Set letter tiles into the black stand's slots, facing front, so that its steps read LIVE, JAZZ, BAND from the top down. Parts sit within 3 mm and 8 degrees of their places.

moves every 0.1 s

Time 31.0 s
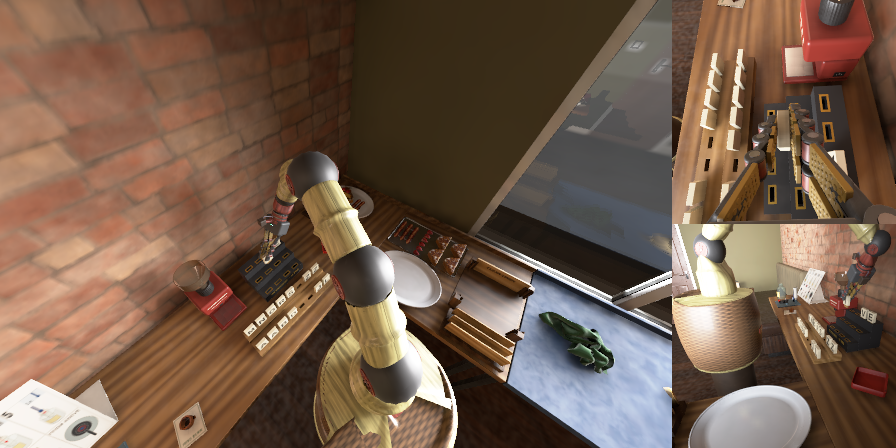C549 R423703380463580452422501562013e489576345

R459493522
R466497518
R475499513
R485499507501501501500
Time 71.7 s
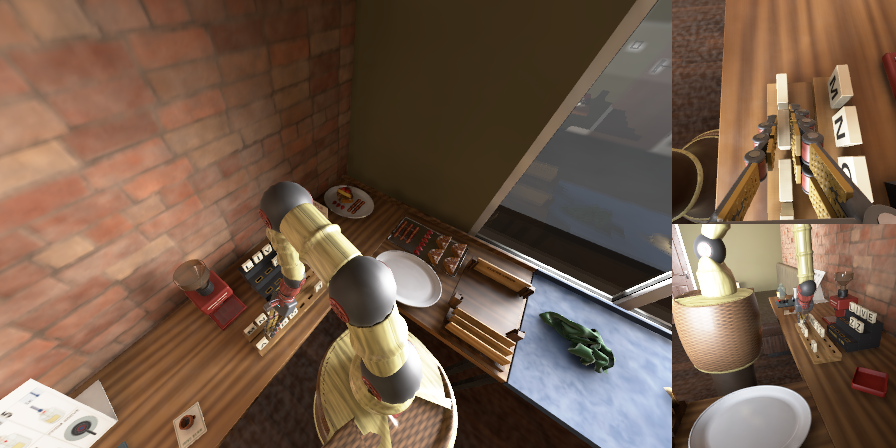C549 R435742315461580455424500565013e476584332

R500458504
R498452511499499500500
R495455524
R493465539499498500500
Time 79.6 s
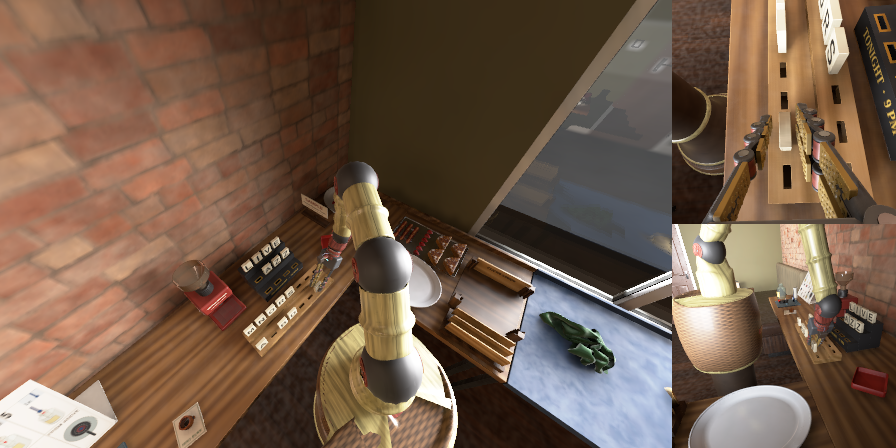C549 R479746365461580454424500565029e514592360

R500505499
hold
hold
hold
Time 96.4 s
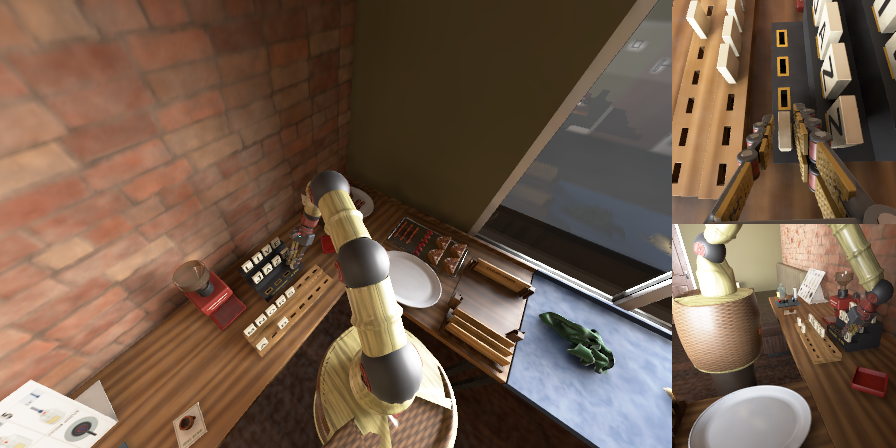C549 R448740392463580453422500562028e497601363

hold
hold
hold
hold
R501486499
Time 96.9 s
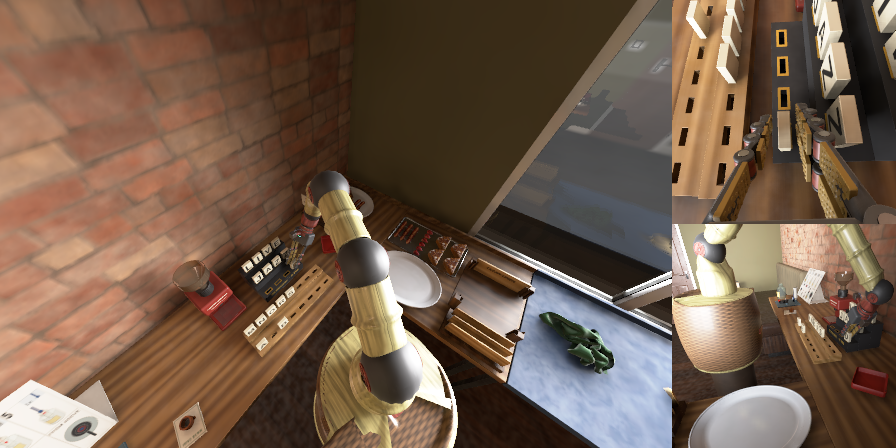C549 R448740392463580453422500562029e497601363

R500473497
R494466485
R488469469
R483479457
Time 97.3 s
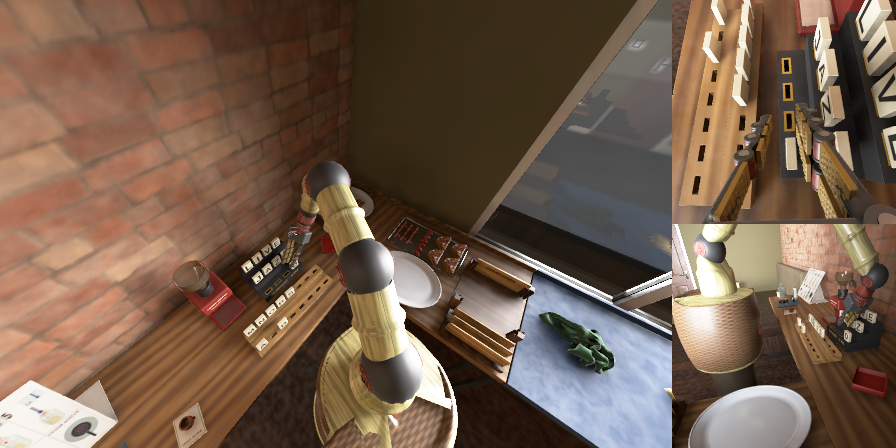C549 R445727384463580454422500562029e496590357

R480489451499501500500
R480496449
R480497450499501501500
R481498450500501501500
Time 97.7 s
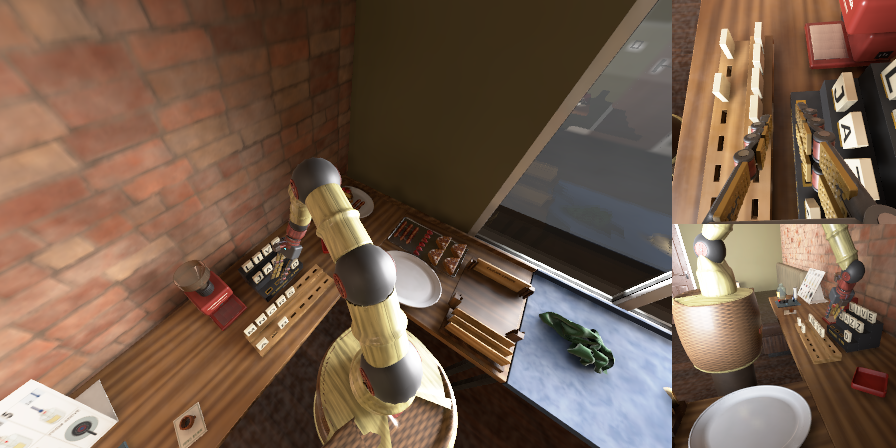C549 R436726363462580454423500564029e490581348

R482498449
R481499449499501501500
R481501450
R483505453499501500500
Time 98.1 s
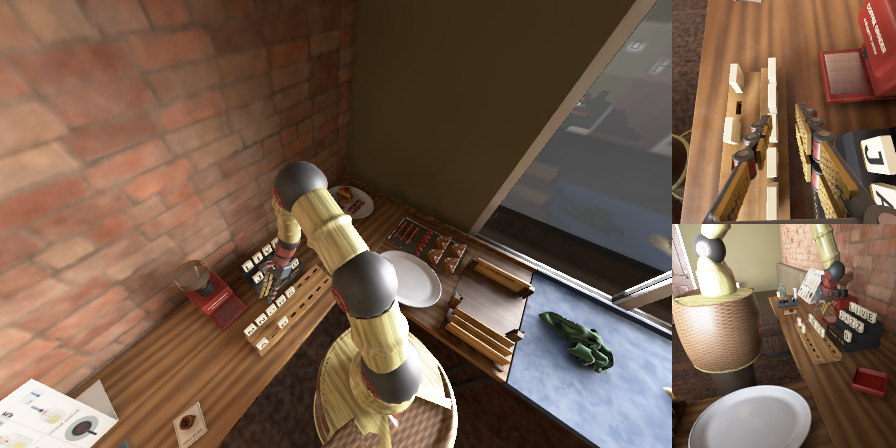C549 R428726342461580454424500565029e483577338

R484508458500501500500
R488510468
R493510478
R498506489
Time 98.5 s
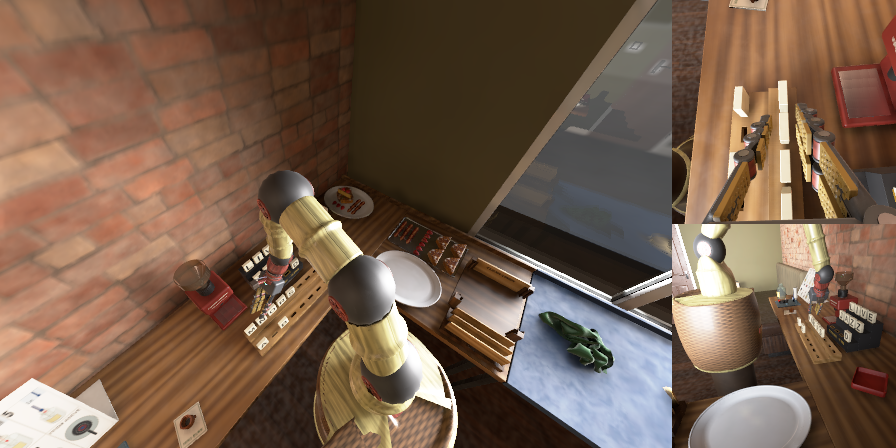C549 R423731330461580454424500565029e477578333

hold
hold
hold
hold
hold
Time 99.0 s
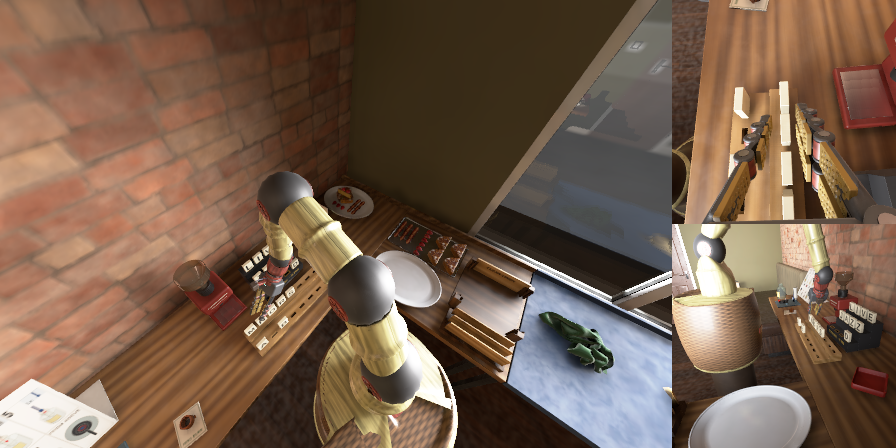C549 R423731329461580454424500565029e476579332

hold
R502498501
hold
hold
hold
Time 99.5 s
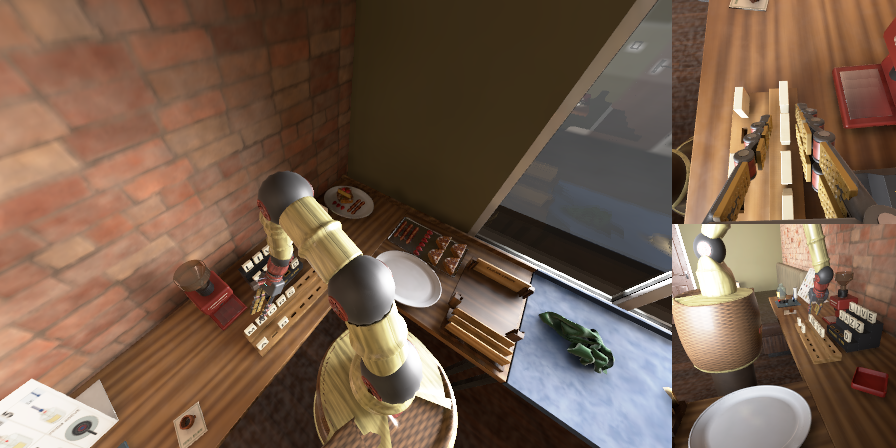C549 R423731330461580454424500565029e477579332

R499508497
R497517494
R497523494
R498522496
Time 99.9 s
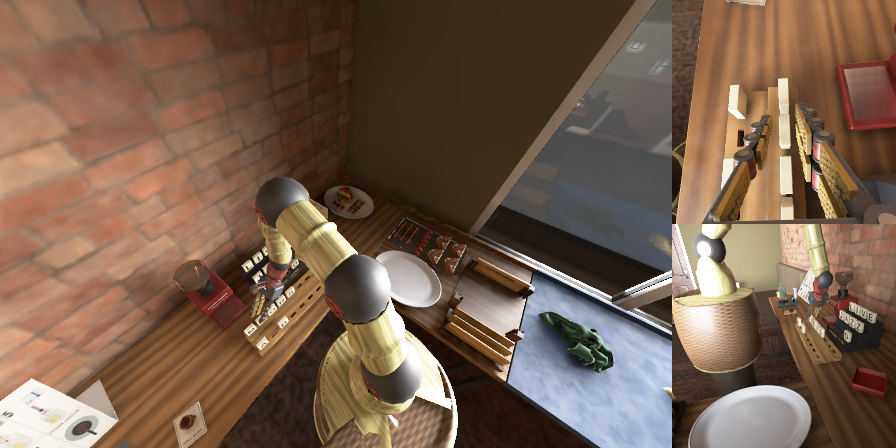C549 R422738328461580454424500565029e473584334

R500517497
R501511499
R502505499
R502501499
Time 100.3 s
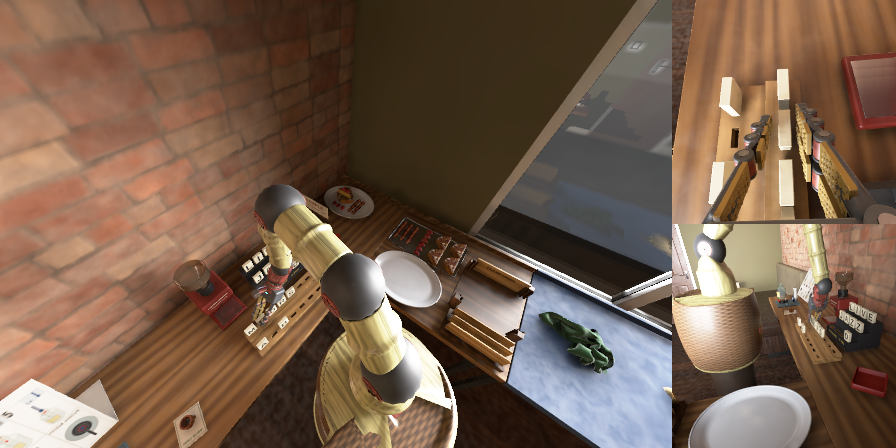C549 R422744327461580454424500565029e472589335

hold
R501498500
R501498500500500500471
hold
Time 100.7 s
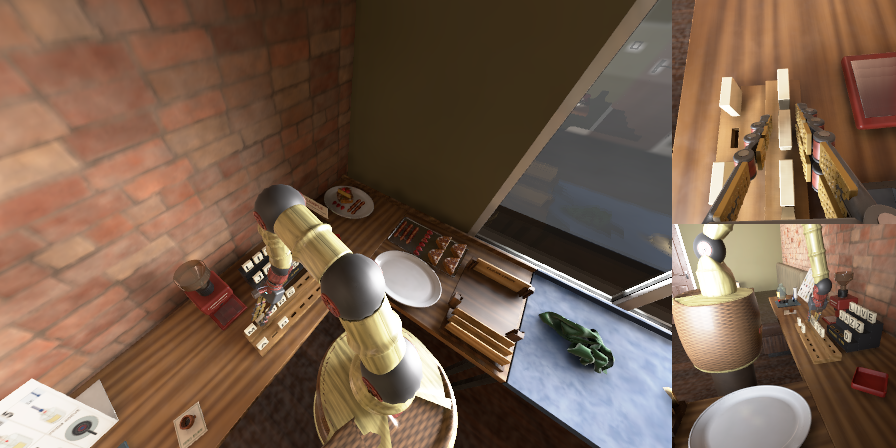C549 R421744327461580454424500565029e471589335

hold
hold
hold
hold
hold
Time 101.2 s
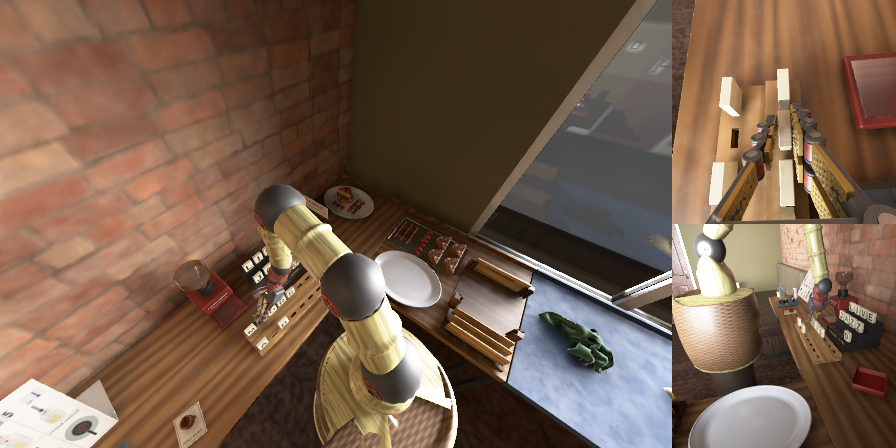C549 R421744327461580454424500565014e471589335

hold
hold
hold
R502497500
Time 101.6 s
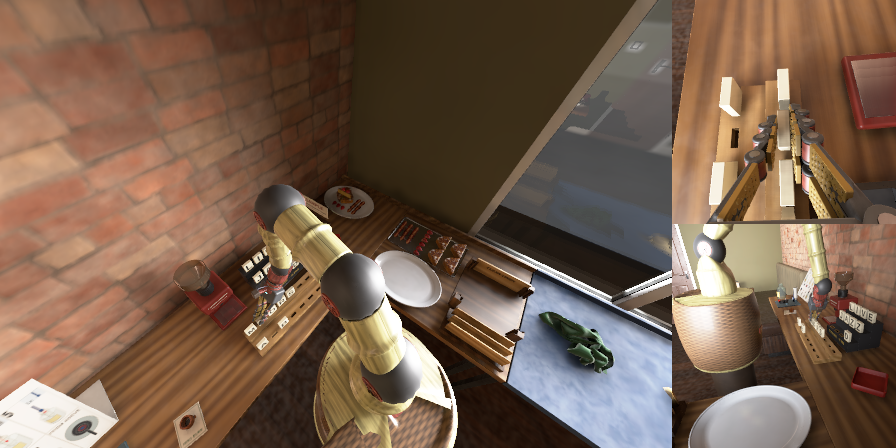C549 R421744327461580454424500565013e471589335

R501491500
R501483500
R501472500
R503463502
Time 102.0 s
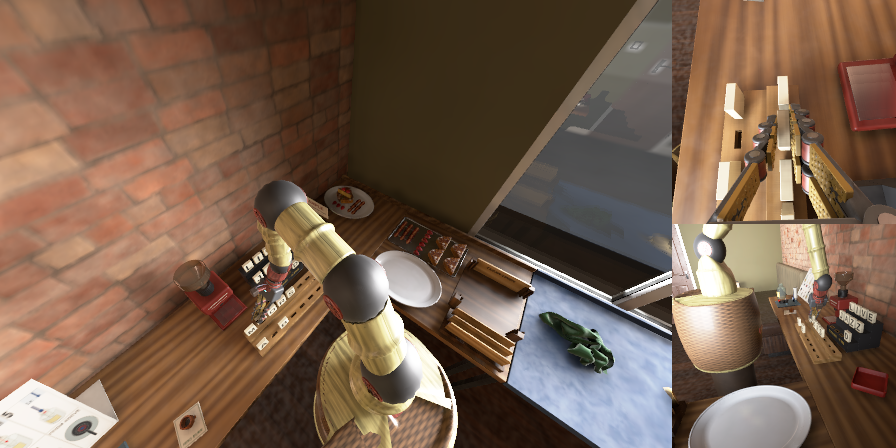C549 R422738327461580455424500565013e474584333

R506459513
R510461526
R515473540499499500500
R518485549499498500500
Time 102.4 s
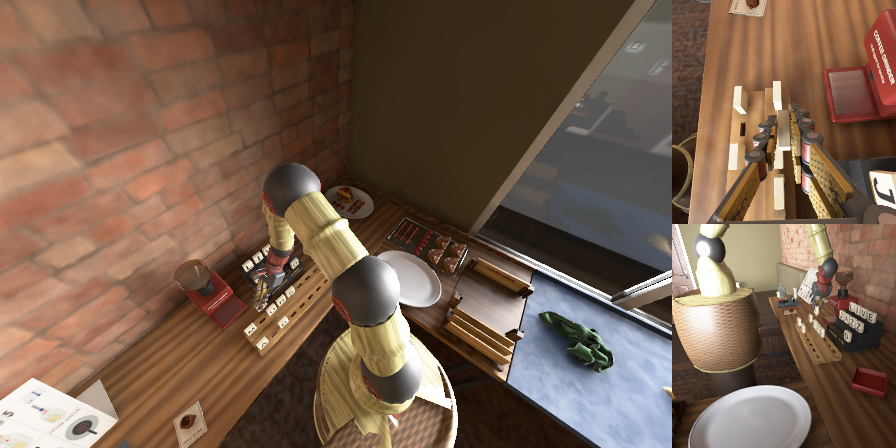C549 R425723338461580455424499565013e481574334

R519495553
R519498553500498499500
R519499552
R519500551501499500500
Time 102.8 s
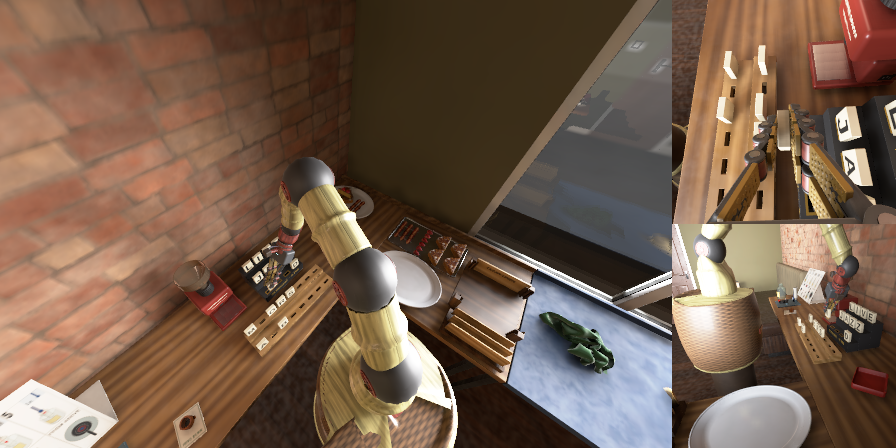C549 R432722360462580453422501563013e488578343

R519501548
R517502544
R513502535
R509502524
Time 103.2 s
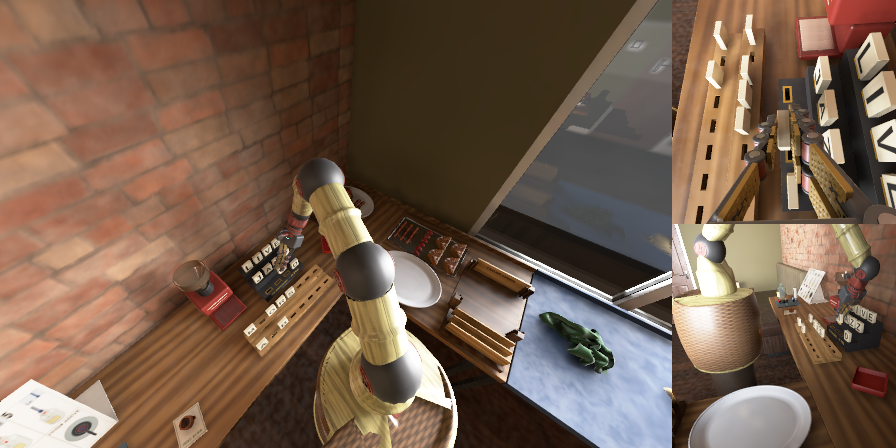C549 R439723378462580453422500563013e492585352

R505501511
hold
hold
hold
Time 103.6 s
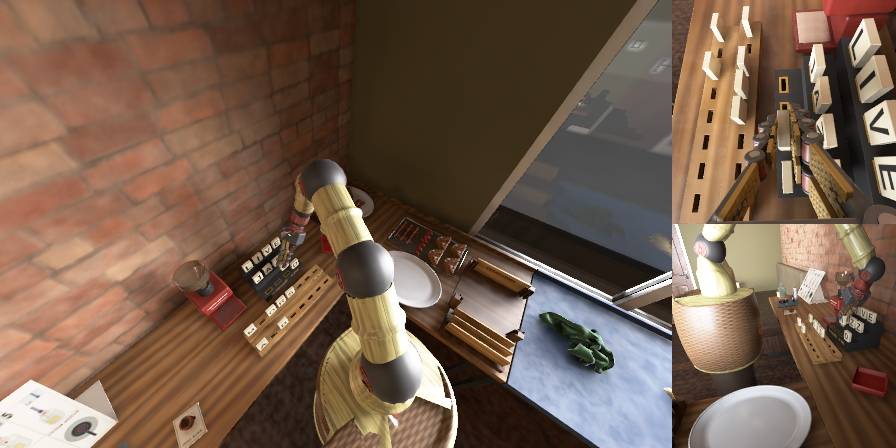C549 R440724382462580453422500563013e493586354

hold
hold
R500499500500499500500
hold
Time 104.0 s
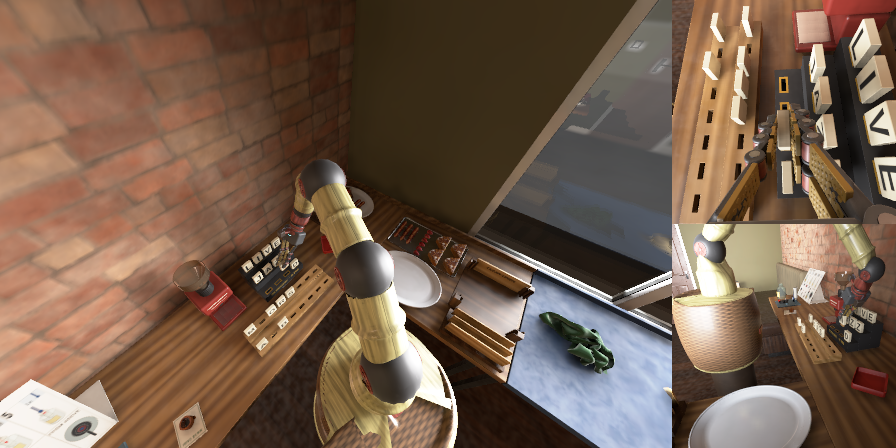C549 R440724382463580453422500562013e493587354

hold
hold
R500509499
R500520499499501500500
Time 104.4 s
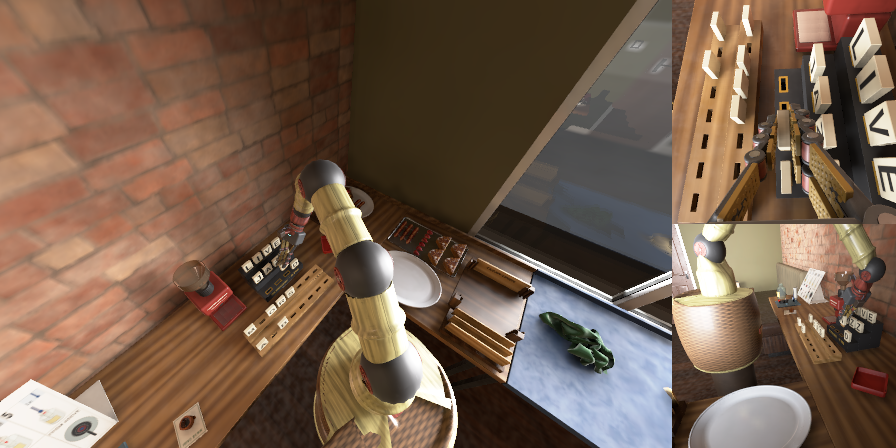C549 R439725382463580453421500562013e493588355

R500525499
R501522500
R501516499
R501509498
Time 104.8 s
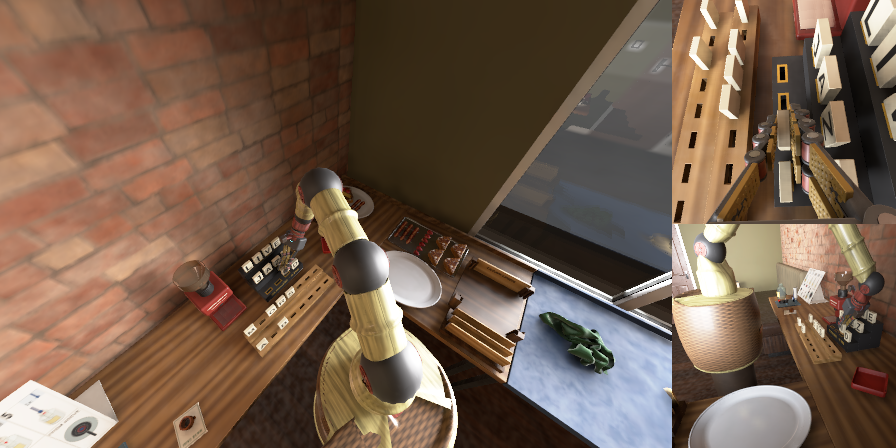C549 R440735382463579452422501563013e492595357

R501506498
R501506498
R500507499
R501506499
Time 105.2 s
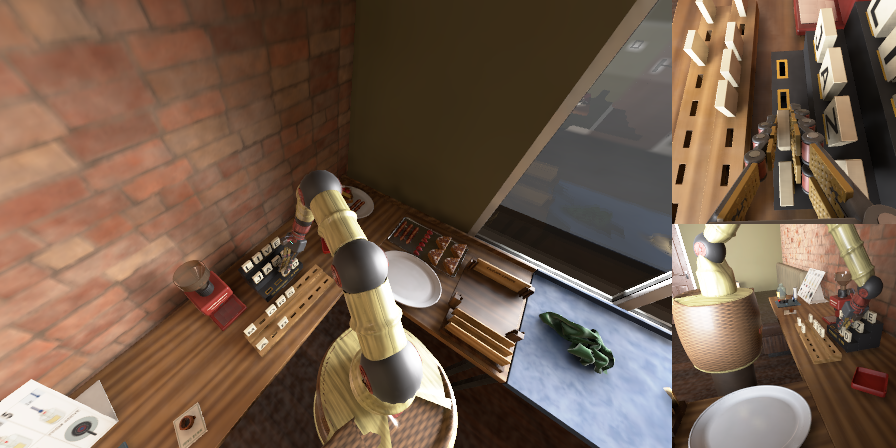C549 R439739382462579452422501563013e491598359

R501503499
hold
hold
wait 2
R500499499500500500516
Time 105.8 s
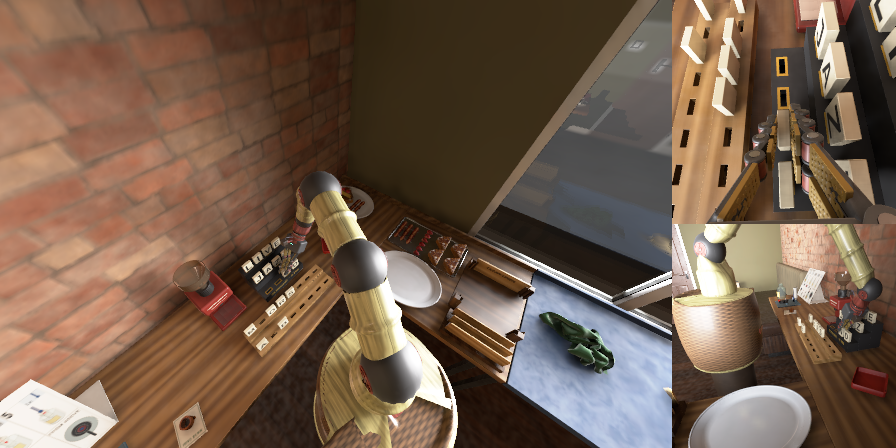C549 R440740382462579452422501563013e491599359

hold
hold
R501498499
hold
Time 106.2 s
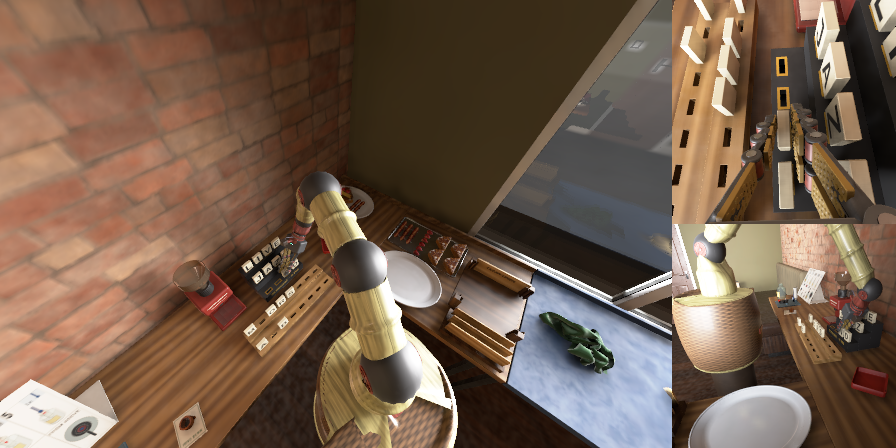C549 R440740382462579452422501563021e491599359

hold
R500498499
hold
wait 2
R501486499
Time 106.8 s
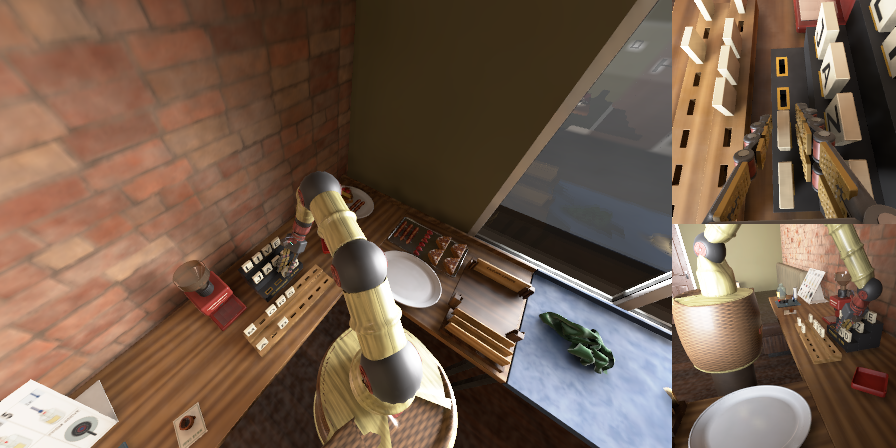C549 R440740382462579452422501563029e491599359

R500474497
R498467485
R497471469
R494481457
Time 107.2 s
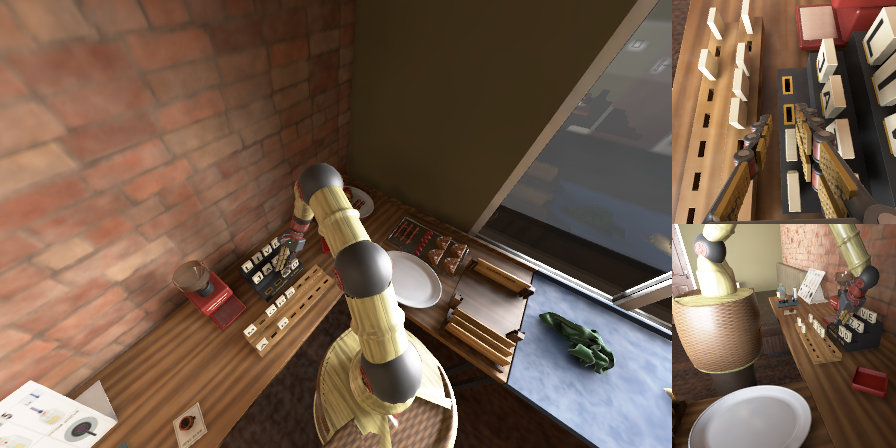C549 R439729375462580453422500563029e491588352

R492491451500500500500
R492498448
R493500449500501500500
R493501448
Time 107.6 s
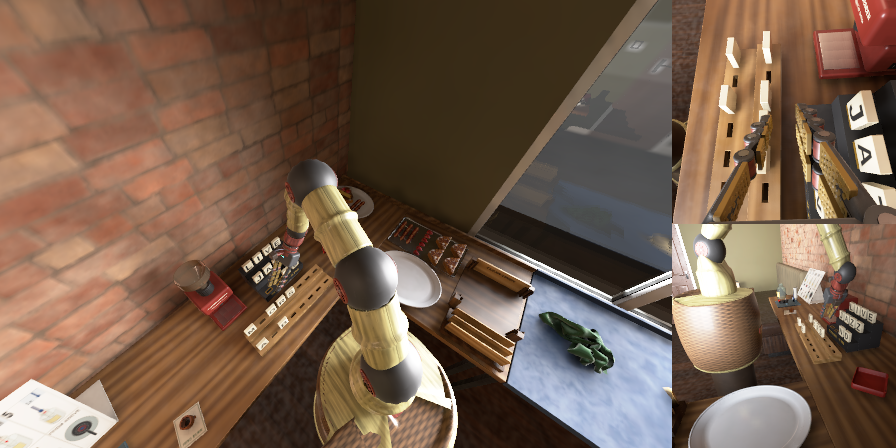C549 R435727355462580454423500563029e488580343

R494500448500501500500
R494500449
R494501449500501500500
R493502449
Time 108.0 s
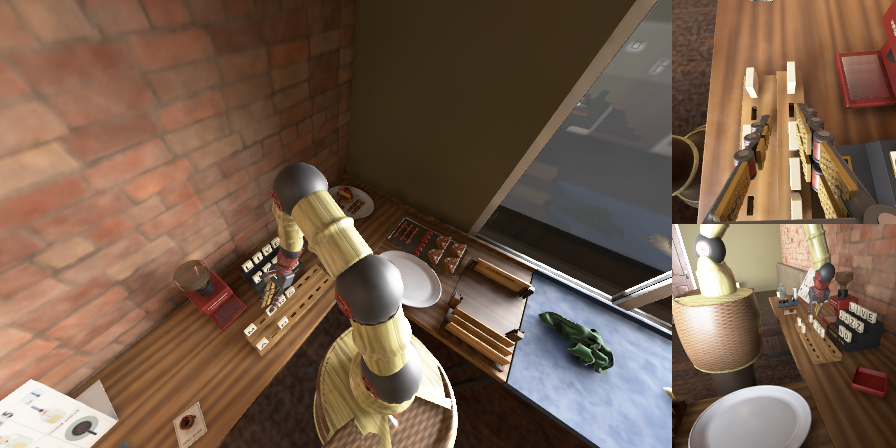C549 R432728333462581455424500565029e483575333

R493504450
R494507453
R496510458
R497511468
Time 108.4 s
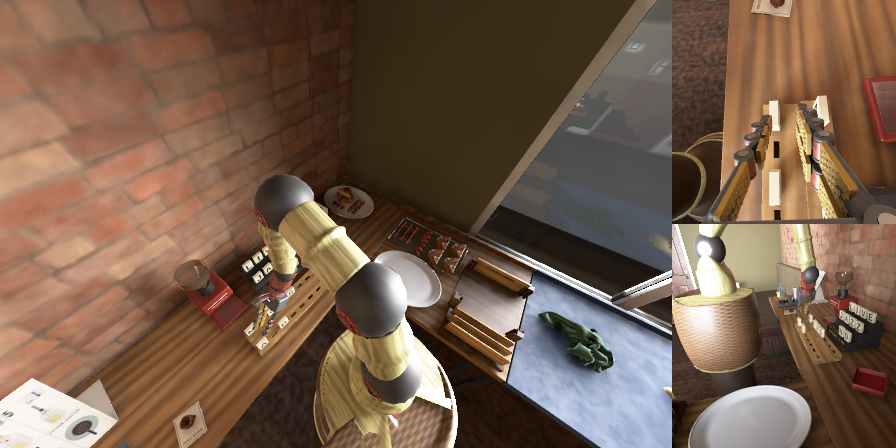C549 R429732313462581455424500565029e477575324

R499510479
R500505489
hold
Re492499505
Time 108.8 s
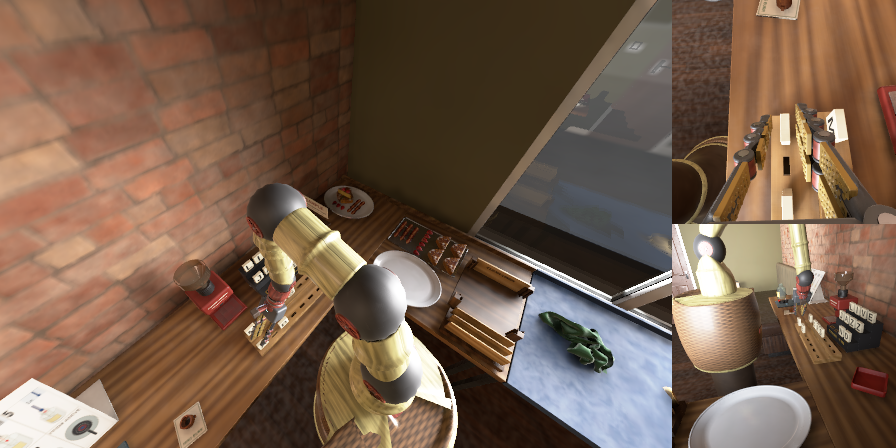C549 R429735307462580455424500565029e474578322

R502499500
hold
R501500499
R499507497501501500500
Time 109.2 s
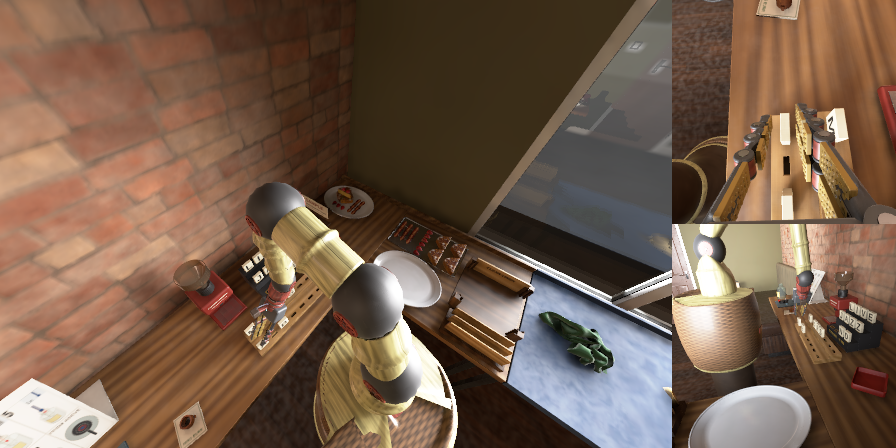C549 R429735307462580454424500565029e473578323

R497516495e487516503
R497522494e484522506
R497522497
R499518499
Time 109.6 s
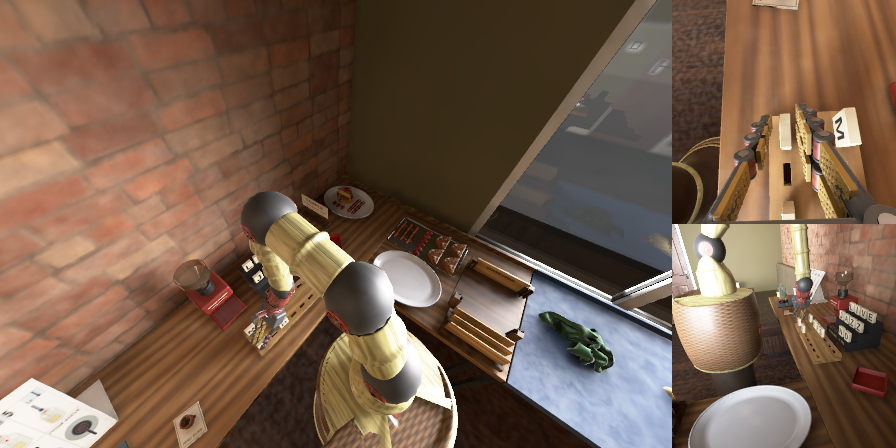C549 R427744305462581455424500565029e468585324

R502511499
R503505499
hold
hold
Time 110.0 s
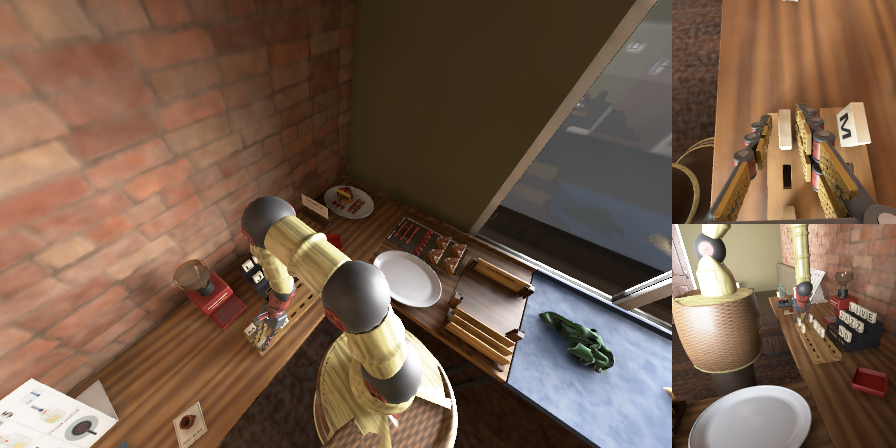C549 R427747305461581455424500565029e467589325

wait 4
R502498500
hold
hold
hold
R501498500500500500471
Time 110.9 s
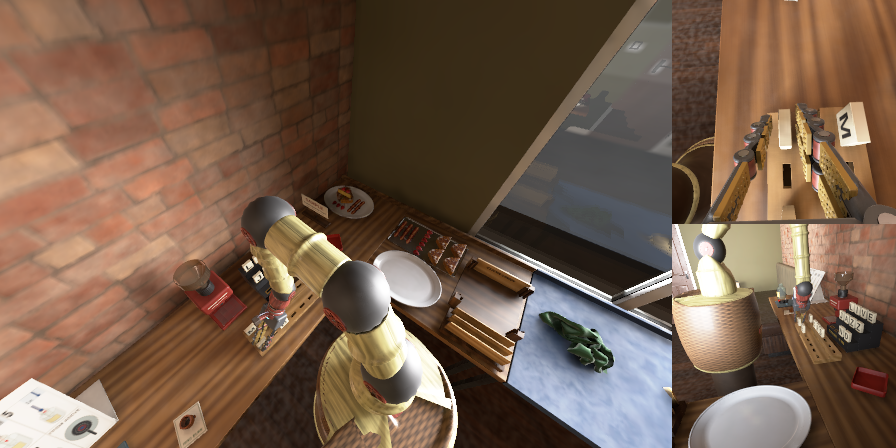C549 R427747305461581455424500565029e467588325

hold
hold
hold
hold
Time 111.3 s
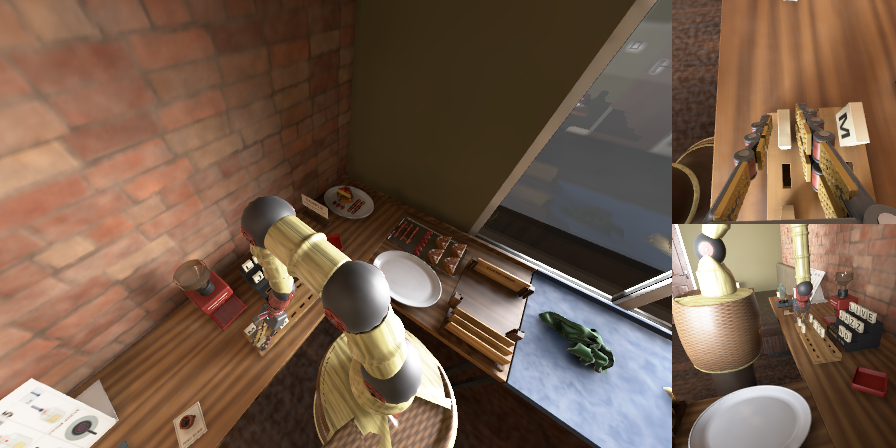C549 R427747305461581455424500565027e467588325

hold
hold
hold
hold
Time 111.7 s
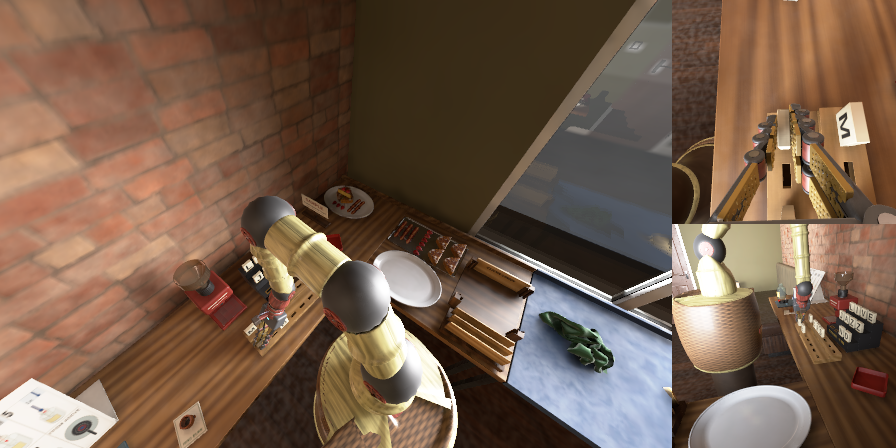C549 R427747305461581455424500565013e467588325

hold
R502494500
R502487500
R501477499
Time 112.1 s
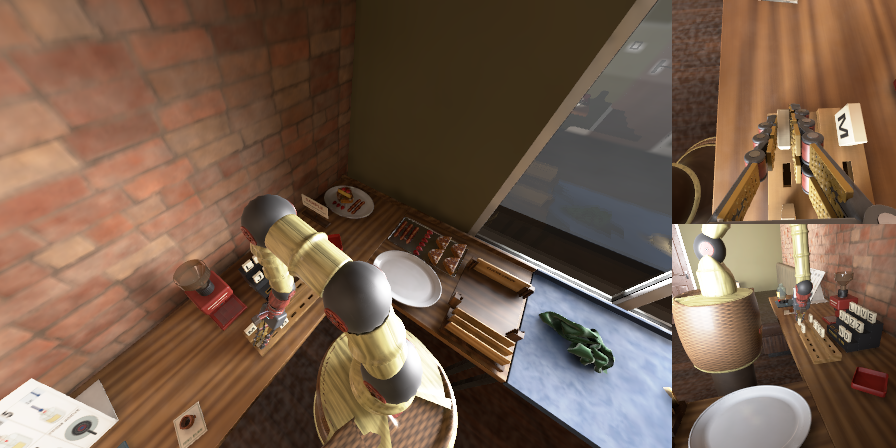C549 R427745305461581456424500566013e468586324

R501467499
R502460504
R502454513
R503459526
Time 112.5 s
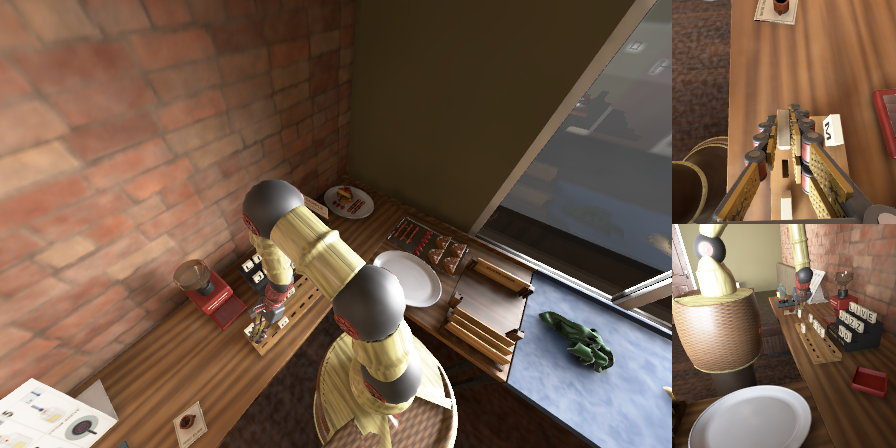C549 R427729308461581456425499566013e475572321

R504471541499499500500
R504484551499498500500
R504494556
R505498556500499500500
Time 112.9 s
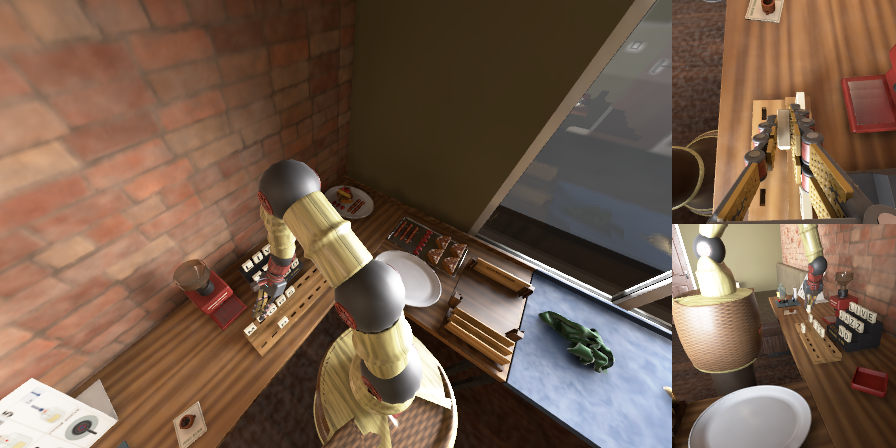C549 R428721328462580454423500564013e481569329

R505499555501499500500
R506498554501499500500
R506499554501499500500
R505500553
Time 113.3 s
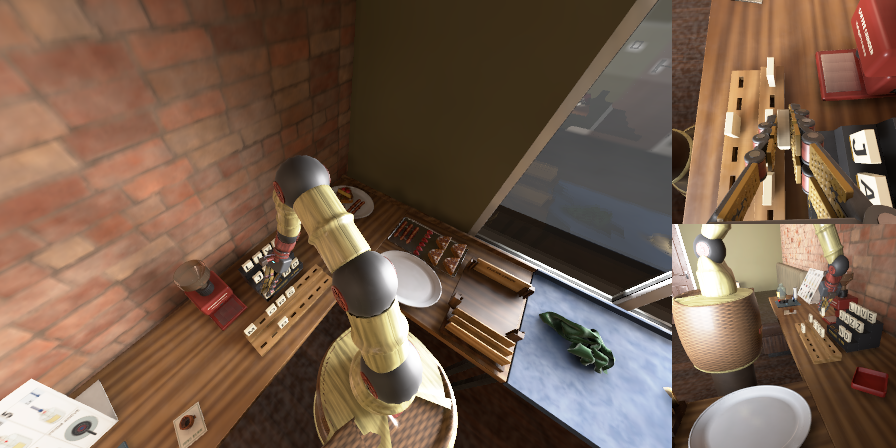C549 R430722351463581454422500563013e485575339

R504502550
R504503542
R503502532
R503501518501500500500
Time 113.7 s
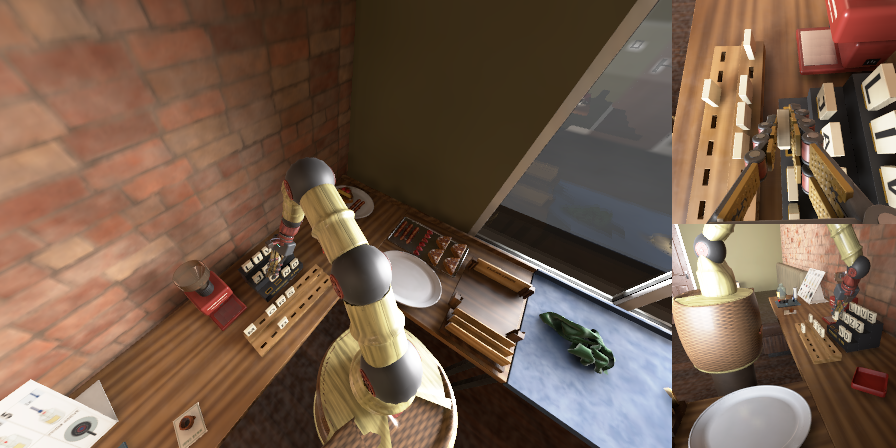C549 R431723369463581454422500563013e487581347

R502499507
hold
hold
hold
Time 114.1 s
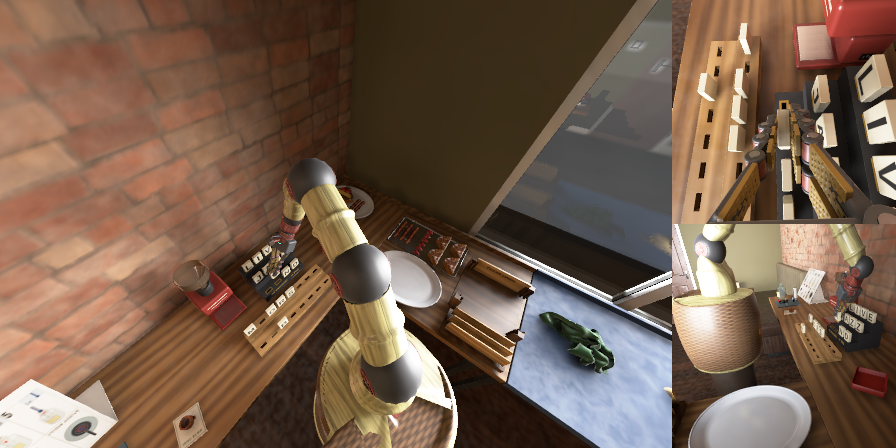C549 R431723371463581454422500563013e487582349

hold
hold
R500498499
hold
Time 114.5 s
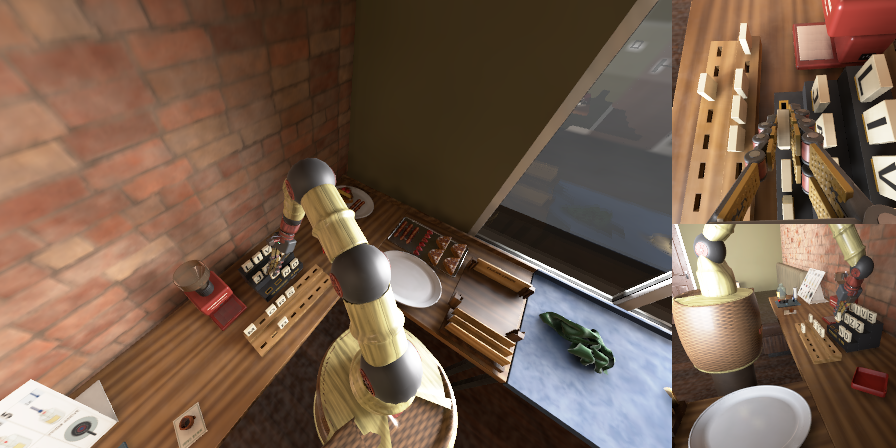C549 R431723371463581454422500563013e487582348

hold
R501499499
hold
R501501499
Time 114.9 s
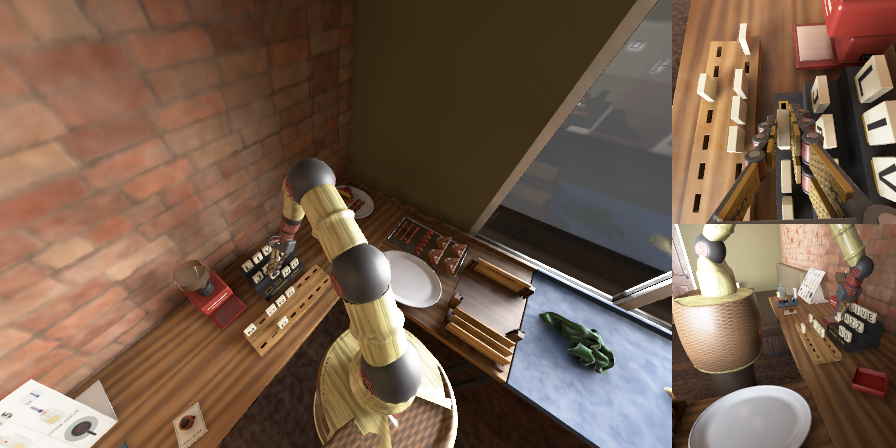C549 R431724371463581454422500563013e487582348

R501510499499499500500
R502520499498499500500
R502524500
R501522501
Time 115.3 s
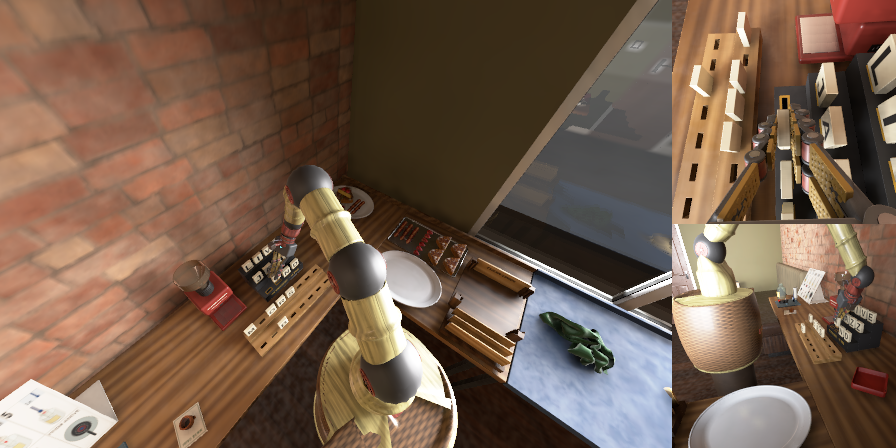C549 R431732371464580452421501562013e486589352

R501515499
R501509499
R501506499
R501507499
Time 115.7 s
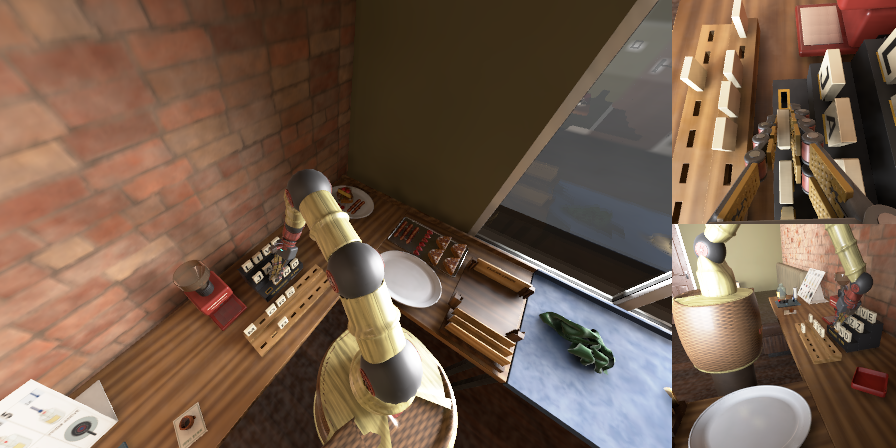C549 R431737371463580453422501562013e485593354

R501507499
R501507499
hold
hold
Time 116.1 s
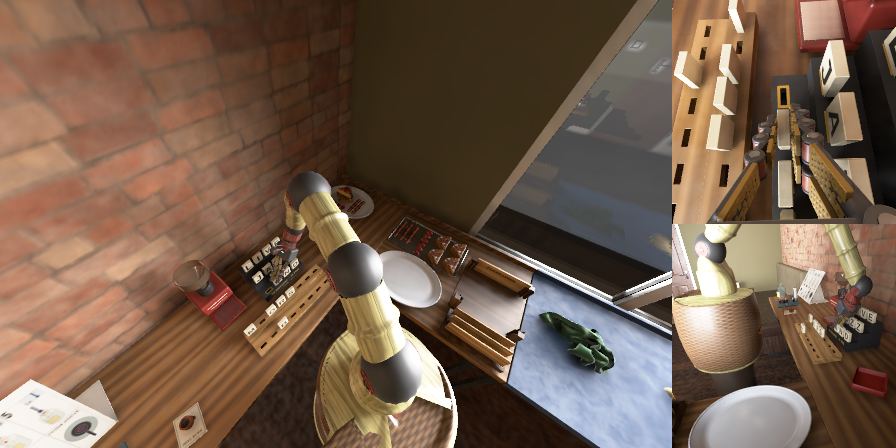C549 R431740371463580453422501562013e484595354

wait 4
R502498499
hold
hold
R501498499499500500516
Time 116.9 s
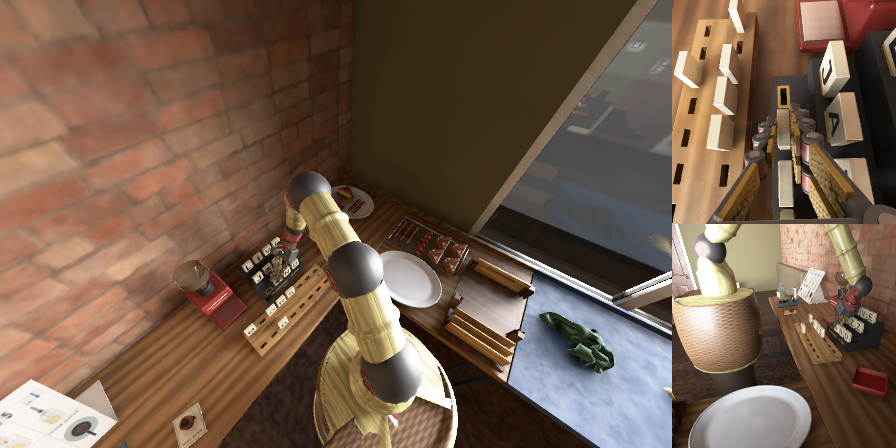C549 R431740371463580453422501562013e485595354

hold
hold
hold
hold
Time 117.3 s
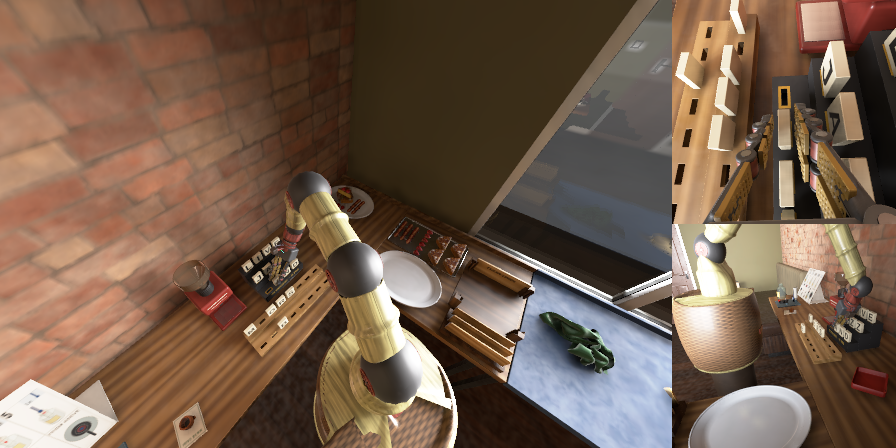C549 R431740371463580452422501562029e485596355

hold
R501499499
hold
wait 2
R501485499
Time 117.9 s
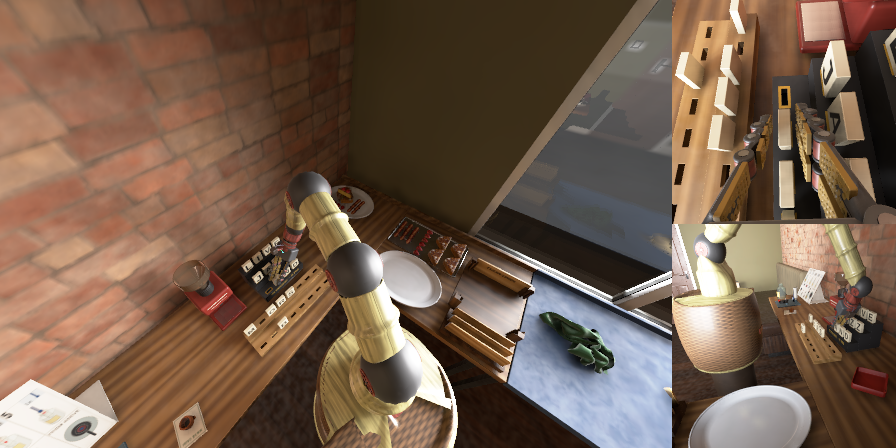C549 R432739371463580452422501562029e485596355

R502472496
R506467484
R512472467501501500500
R515482455
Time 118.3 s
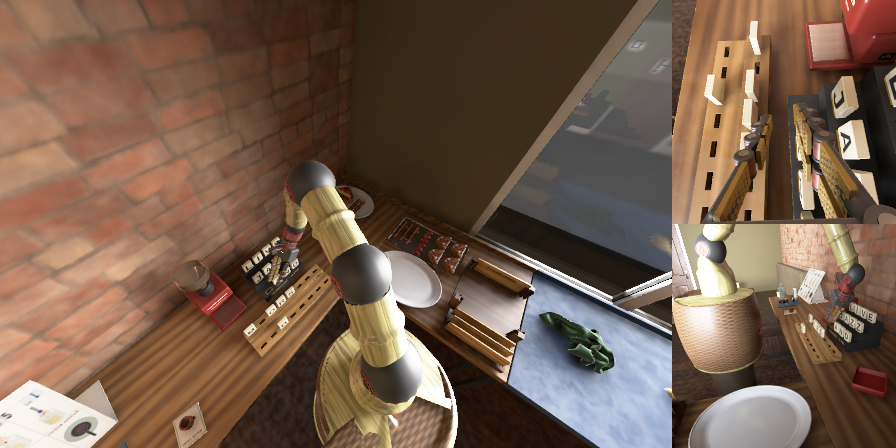C549 R435728362462580454422500563029e487584348

R516493450500501500500
R517502448500502500500
R517505449
R517508452500501500500
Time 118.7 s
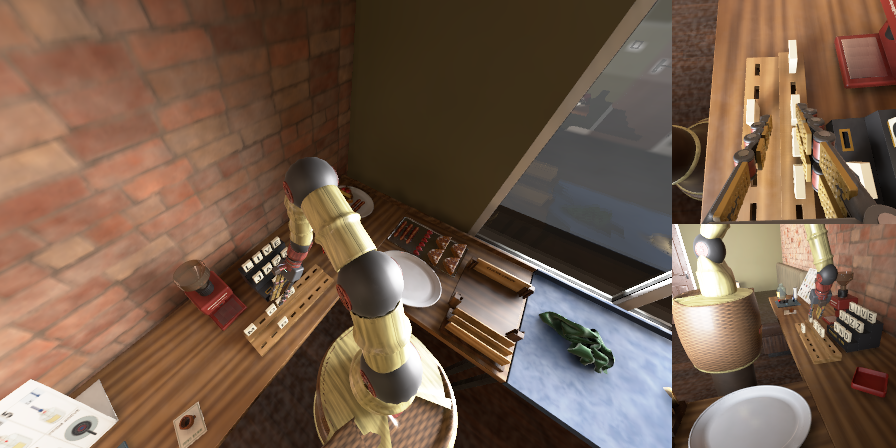C549 R441729340461581455424500565029e489576340

R516511457
R513512466e495506498
R509511476e493509501
R505507488e495506502
